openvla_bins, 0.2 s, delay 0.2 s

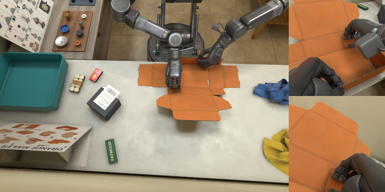R 172 -57 997, 16 68 72, -19 74 -65, 19, tips 15 30 124, 21 64 125, 4 64 125, -12 64 122, -28 67 109. L 287 -194 1023, -50 5 86, 14 -98 14, 0, tips 16 -39 124, 21 -51 125, 5 -52 125, -12 -52 121, -27 -50 109. Base. Camera 1709, -4 -38 -93

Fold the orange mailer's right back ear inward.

113 100 111 137 123 108 53 128 128 128 128 128 128 128 128 128 128 128 128 128 128 128 128 128 128 128 128 128 0 128 128 128 128 128 128 128 128 128 128 128 128 128 128 128 128 128 128
